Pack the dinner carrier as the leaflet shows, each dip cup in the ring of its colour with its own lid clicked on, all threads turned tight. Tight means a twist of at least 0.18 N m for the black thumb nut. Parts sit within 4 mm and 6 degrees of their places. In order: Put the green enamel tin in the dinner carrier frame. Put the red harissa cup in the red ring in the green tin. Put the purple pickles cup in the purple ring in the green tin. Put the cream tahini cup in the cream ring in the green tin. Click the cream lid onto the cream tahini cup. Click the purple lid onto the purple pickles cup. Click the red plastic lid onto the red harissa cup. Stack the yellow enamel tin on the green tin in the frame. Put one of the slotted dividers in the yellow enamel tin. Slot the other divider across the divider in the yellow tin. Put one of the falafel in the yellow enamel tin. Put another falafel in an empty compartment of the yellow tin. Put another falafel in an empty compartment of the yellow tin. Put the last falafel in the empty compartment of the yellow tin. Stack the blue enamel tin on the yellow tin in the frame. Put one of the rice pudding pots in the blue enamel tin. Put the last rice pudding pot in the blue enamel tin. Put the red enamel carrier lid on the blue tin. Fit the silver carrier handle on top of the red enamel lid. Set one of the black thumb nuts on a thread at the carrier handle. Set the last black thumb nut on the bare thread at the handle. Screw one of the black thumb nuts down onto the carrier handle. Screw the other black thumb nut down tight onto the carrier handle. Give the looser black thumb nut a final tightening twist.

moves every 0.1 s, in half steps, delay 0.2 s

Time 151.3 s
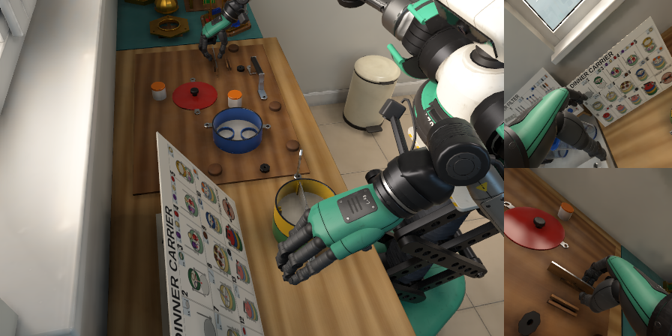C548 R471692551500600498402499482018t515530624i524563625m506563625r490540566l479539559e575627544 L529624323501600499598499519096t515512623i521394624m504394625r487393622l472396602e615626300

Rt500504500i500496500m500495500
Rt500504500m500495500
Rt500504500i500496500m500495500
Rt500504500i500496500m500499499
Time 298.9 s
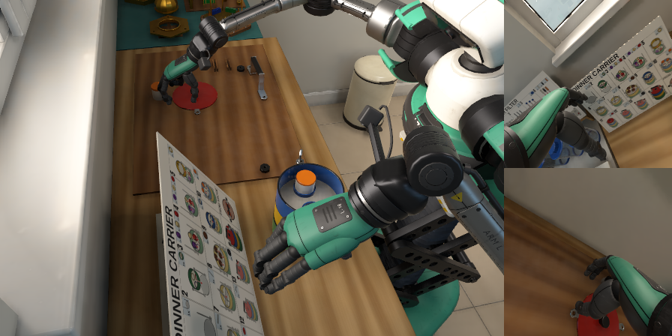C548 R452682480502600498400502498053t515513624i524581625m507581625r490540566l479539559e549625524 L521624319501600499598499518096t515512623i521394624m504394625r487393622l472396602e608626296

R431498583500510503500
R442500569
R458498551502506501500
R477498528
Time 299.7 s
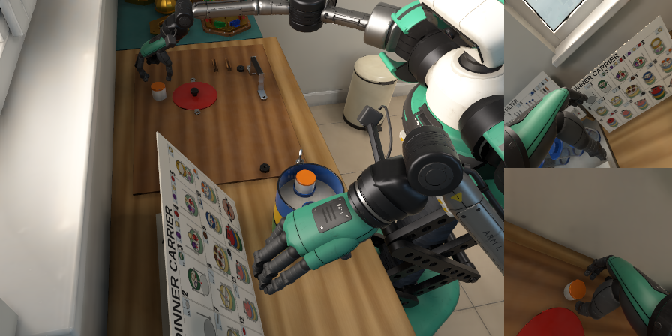C548 R432682504502600498400502508053t515513624i524581625m507581625r490540566l479539559e540629510 L521624319501600499598499518096t515512623i521394624m504394625r487393622l472396602e608626296

hold
hold
hold
hold
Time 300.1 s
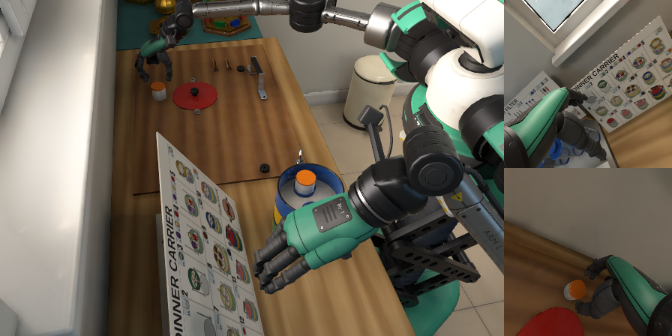C548 R432682504502600498400502508053t515513624i524581625m507581625r490540566l479539559e540629510 L521624319501600499598499518096t515512623i521394624m504394625r487393622l472396602e608626296

R501514496499500502500
R500528493e503504502
R500538493500500503500
R500534497
R500530500
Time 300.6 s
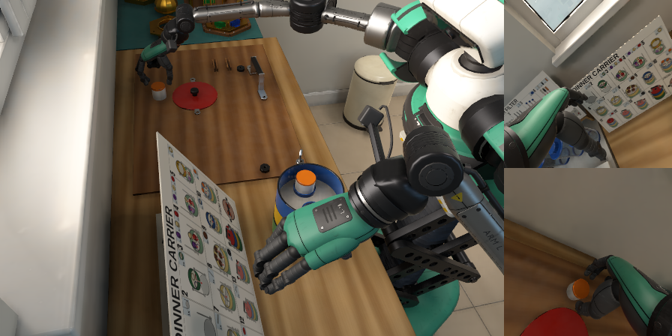C548 R432685503501600498400501507053t515513624i524581625m507581625r490540566l479539559e540630510 L521624319501600499598499518096t515512623i521394624m504394625r487393622l472396602e608626296

R500522500
R501514498
hold
hold
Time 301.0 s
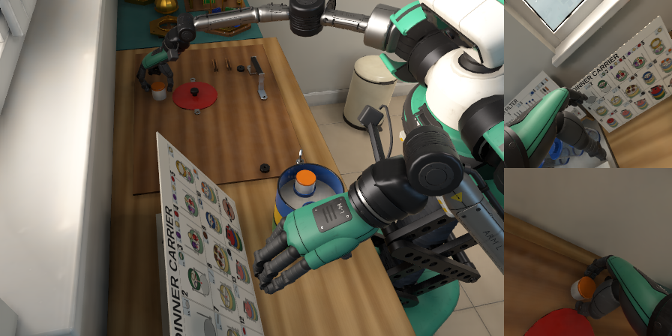C548 R432692502500600498400500508053t515513624i524581625m507581625r490540566l479539559e540632510 L521624319501600499598499518096t515512623i521394624m504394625r487393622l472396602e608626296

hold
Rt500506500i500495500m500495500
hold
Ri500495500m500495500
Rt500504500i500495500m500495500
Rt500504500i500495500m500495500
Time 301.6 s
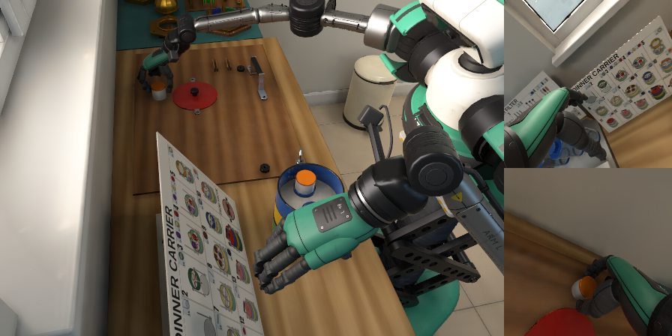C548 R432692502500600498400500508046t515517625i524577625m507577625r490540566l479539559e540632510 L521624319501600499598499518096t515512623i521394624m504394625r487393622l472396602e608626296

Rt500504500i500495500m500495500
Rt500499500i500495500m500499500
Rt500503499i500499499m500498499
Rt500508499i500498500m500497499r500500499l500501499
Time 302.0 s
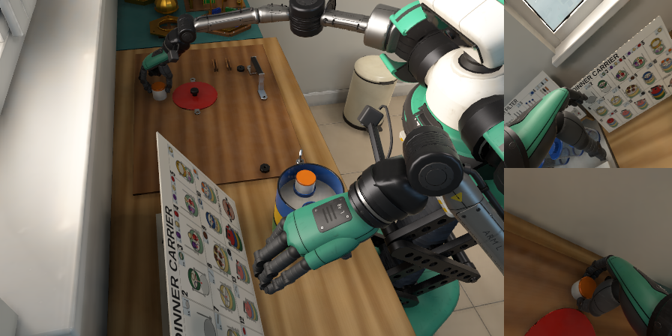C548 R432692502500600498400500508038t515520625i524572626m506572626r490540566l479539559e540632510 L521624319501600499598499518096t515512623i521394624m504394625r487393622l472396602e608626296

Rt501513498i500497499m500495498r500500497l500500497
Rt501511498l501500497
Rt501511498i499494499m500494499r500500497l501500497
Rr500500497l501501498
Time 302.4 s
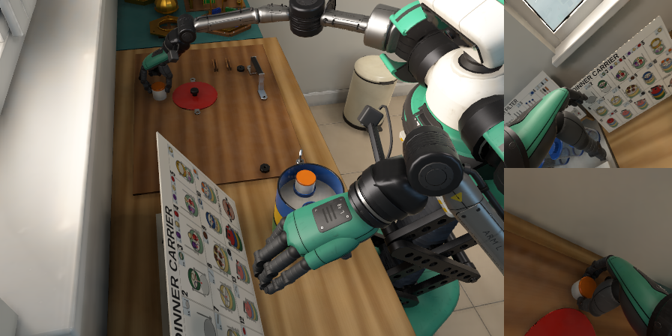C548 R432692502500600498400500508036t515521624i524572625m507572625r490540564l479539557e540632510 L521624319501600499598499518096t515512623i521394624m504394625r487393622l472396602e608626296

Rl500500498
Rr500500497l500500498
R502494501
R502474501r500501497l500501498
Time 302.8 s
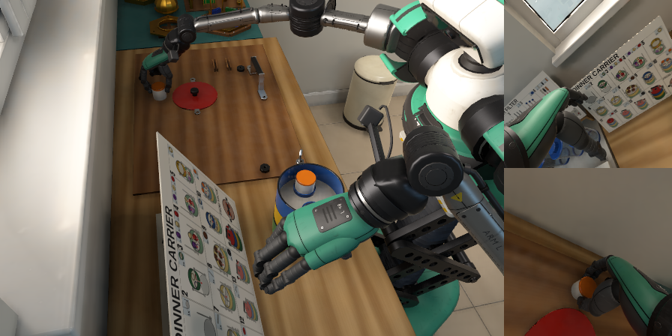C548 R432692502500600498400500508035t515522624i524571626m507571626r490540561l479540555e540632510 L521624319501600499598499518096t515512623i521394624m504394625r487393622l472396602e608626296

R505450496
R527436477
R552438456500498500500r499501498l500501499
R573450442
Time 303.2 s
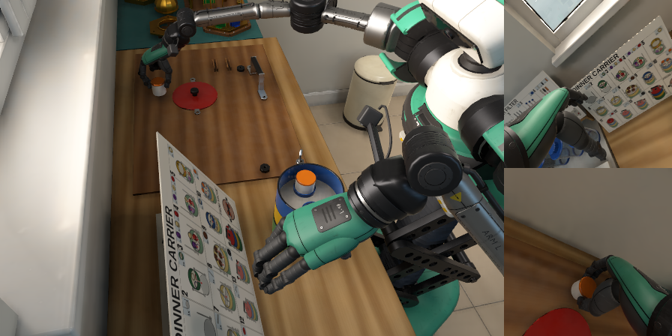C548 R432686502500600498400500508035t515522624i524571626m507571626r491541558l479540552e541630511 L521624319501600499598499518096t515512623i521394624m504394625r487393622l472396602e608626296

R581460433498498499500e546470556
R587468430498498499500
R586468427498496499500r500502499l500501499
R586470427
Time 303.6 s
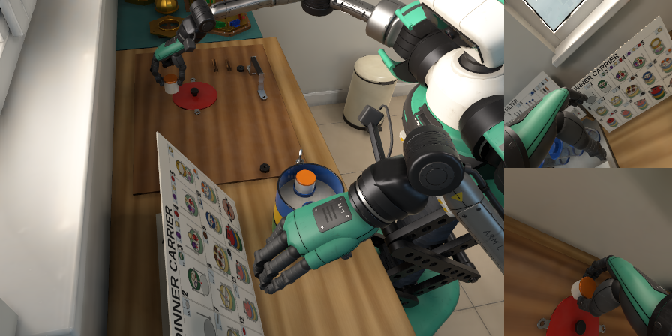C548 R447676490500600498400500506035t515522624i524571626m507571626r490542556l478541552e549624523 L521624319501600500598499518096t515512623i521394624m504394625r487393622l472396602e608626296

R585468426
R584470423498498499500
R581470421e511486508
R578472418501498498500e501482498
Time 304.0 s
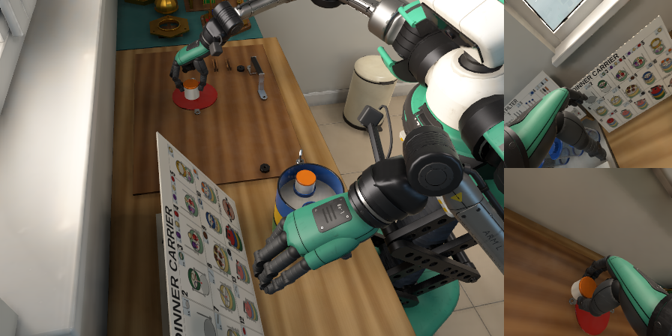C548 R464670476499600498400500505035t515522624i524571626m507571626r490543556l478542551e556621530 L521624319501600500598499518096t515512623i521394624m504394625r487393622l472396602e608626296

R576472417501498498500e493478490
R574474413
R572476412498496499500
R569476409
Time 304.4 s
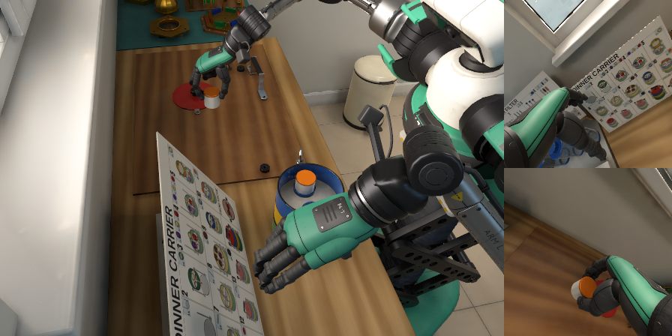C548 R479665460499600498400499504035t515522624i524571626m507571626r490543556l478542551e557618530 L521624319501600499598499518096t515512623i521394624m504394625r487393622l472396602e608626296

R566476410
R563478407e464470451 Le500498500
R562480406e463466443
R563480405501498498500e462468437
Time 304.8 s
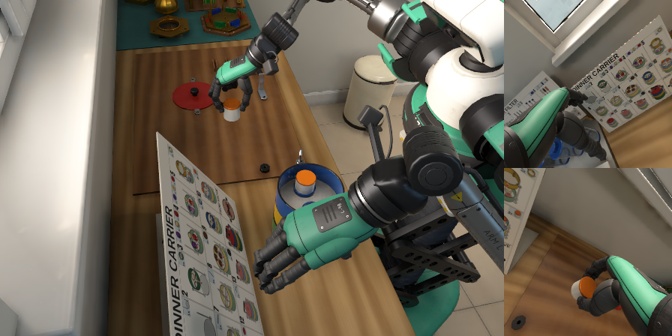C548 R491661445500600497400500502035t515522624i524571626m507571626r490543556l478542551e552615525 L521624319501600499598499518096t515512623i521394624m504394625r487393622l472396602e608626296

R563478405e462472430
R560480405500498500500e465470422
R560480405e469470420
R560478405500498500500e474470411
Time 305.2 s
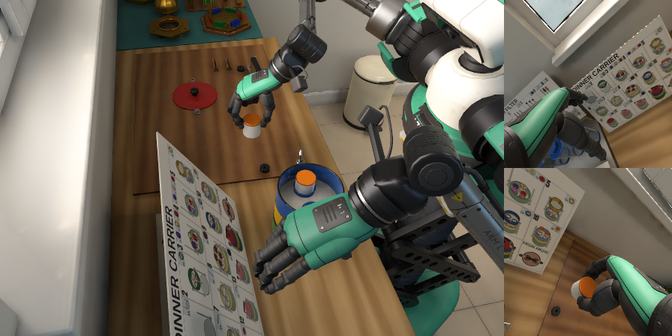C548 R504657426500600498400500501035t515522624i524571626m507571626r490543556l478542551e544609512 L521624319501600499598499518096t515512623i521394624m504394625r487393622l472396602e608626296

R561480403e478472405
R560480405498498499500e486474405
R560480405498498499500
R560480405
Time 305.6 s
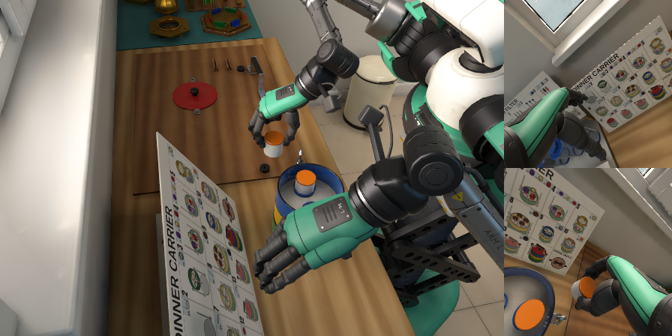C548 R516653407500600498400500500035t515522624i524571626m507571626r490543556l478542551e539603494 L521624319501600499598499518096t515512623i521394624m504394625r487393622l472396602e608626296

R560480405500498500500
R562480406e513480398
R558484411499498502500e519482407
R542506436
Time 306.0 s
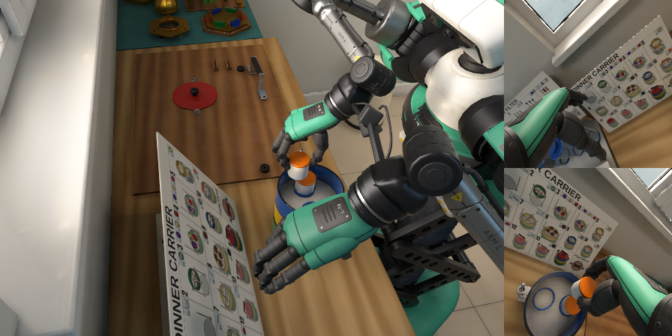C548 R530649386501600498400500499035t515522624i524571626m507571626r490543556l478542551e538599474 L521624319501600499598499518096t515512623i521394624m504394625r487393622l472396602e608626296

R523526465
R507526488
hold
hold
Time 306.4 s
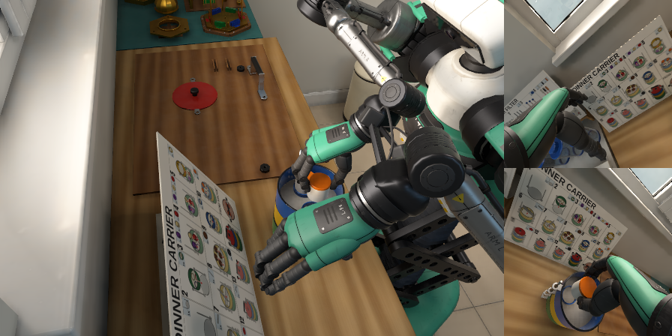C548 R538651374500600498400500499035t515522624i524571626m507571626r490543556l478542551e541597459 L521624319501600500598499518096t515512623i521394624m504394625r487393622l472396602e608626296

hold
hold
hold
hold
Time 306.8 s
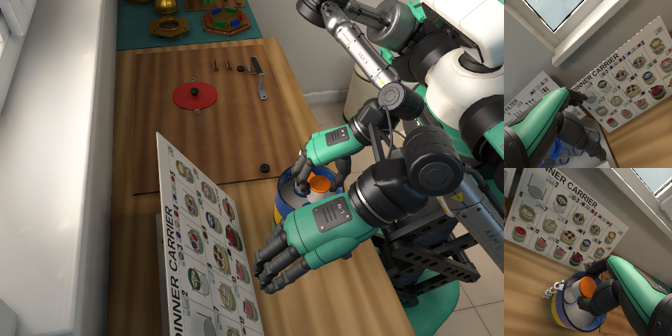C548 R538652374500600498400500499035t515522624i524571626m507571626r490543556l478542551e541598459 L521624319501600499598499518096t515512623i521394624m504394625r487393622l472396602e608626296

R500506503496500495500
R499514504490500490500m499494498
R497532508485500484500
R494548508481500481500
R494554508483500483500
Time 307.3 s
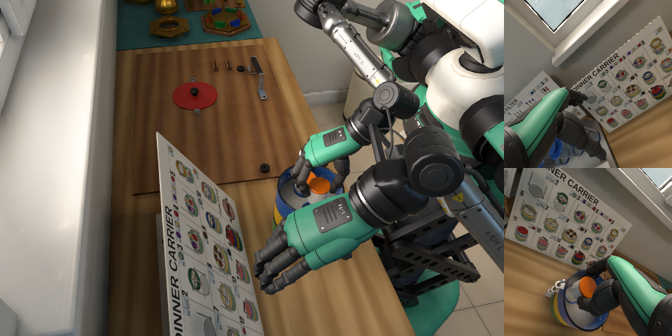C548 R538654374504600493400504499035t515522624i524571626m506571626r490543556l478542551e539600461 L521624319501600500598499518096t515512623i521394624m504394625r487393622l472396602e608626296

R496546505487500488500
R499530502e493516517
R502518501e497506508
R498506503500500500500e500498503
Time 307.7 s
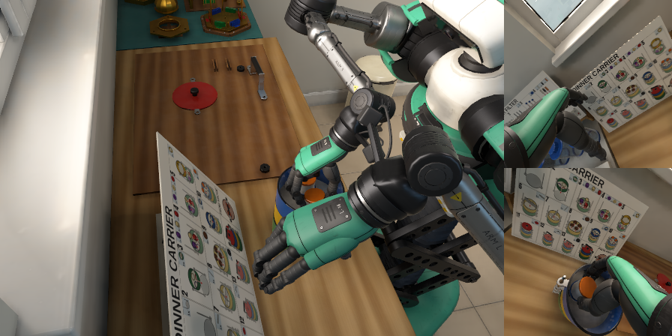C548 R537663375515597483401515498035t515521624i524571626m506571625r490543556l478542551e535608467 L521624319501600499598499518096t515512623i521394624m504394625r487393622l472396602e608626296

R495502506
R495500506
R496500505
R500500500506500505500t499510498
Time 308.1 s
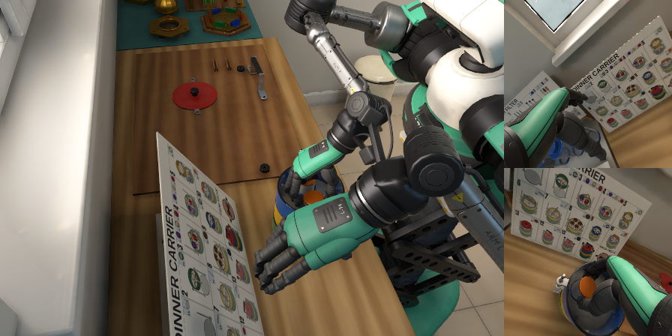C548 R537665376515597483401515498035t516521624i524571626m506571625r490543556l478542551e535608469 L521624319501600500598499518096t515512623i521394624m504394625r487393622l472396602e608626296

R505502496512500511500
R509504492517500517500
R509506492520500520500
R508504493517500515500
